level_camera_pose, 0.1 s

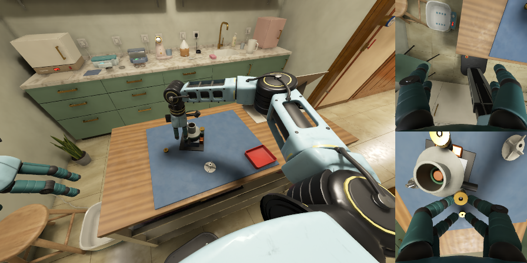R -78 464 419, 0 100 0, 19 0 -98, 19, tips 18 -18 131, 19 17 131, -19 14 130, -19 -13 130. L -329 287 82, 0 100 0, 88 0 47, 112, tips 19 66 131, 19 -66 131, -19 -66 131, -19 66 131. Base. Head -28 47. Camera 583, 0 73 69, 100 0 0
R480616355500600500519500402019t500500500i500500500m500500500r500500500 L418572270500600500588500547112t500500500i500500500m500500500r500500500 B500500500 E500500

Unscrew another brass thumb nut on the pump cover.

R482616353500600501566501425002t500513495i500478491m500485493r500516493 E501500
